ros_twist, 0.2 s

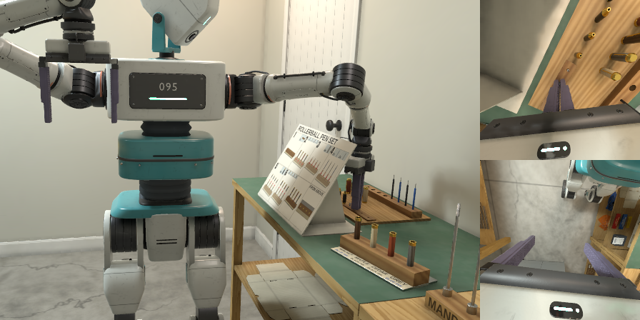R 350 -200 351, 0 0 -100, 0 100 0, 128. L 57 619 29, 0 0 -100, -66 75 0, 4. Base. Camera 1437 -66 486, -96 20 -21, 20 98 3

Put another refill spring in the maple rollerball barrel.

right_twist: {linear: {x: 0.000, y: 0.000, z: 0.000}, angular: {x: 0.00, y: 0.00, z: 0.00}}
right_gripper: {position: 0.128}
left_twist: {linear: {x: 0.000, y: 0.000, z: 0.000}, angular: {x: 0.00, y: 0.00, z: 0.00}}
left_gripper: {position: 0.000}
cmd_vel: {linear: {x: 0.000, y: 0.000}, angular: {z: 0.00}}
